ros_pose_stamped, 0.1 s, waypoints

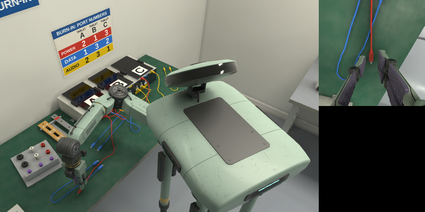R 287 483 62, -1 2 -100, -72 -69 0, 27. Base. Camera -450 467 1125, 66 -34 -67, -45 -89 1
pose: {position: {x: 0.2866, y: 0.4826, z: 0.0624}, orientation: {x: -0.920, y: 0.393, z: 0.008, w: 0.005}}
gripper: {position: 0.0265}
base: {forward: 0.0000, left: 0.0000, turn_left: 0.000}

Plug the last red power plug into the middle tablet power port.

pose: {position: {x: 0.2880, y: 0.4806, z: 0.0294}, orientation: {x: -0.917, y: 0.400, z: 0.009, w: 0.007}}
gripper: {position: 0.0257}
base: {forward: 0.0003, left: 0.0001, turn_left: 0.001}
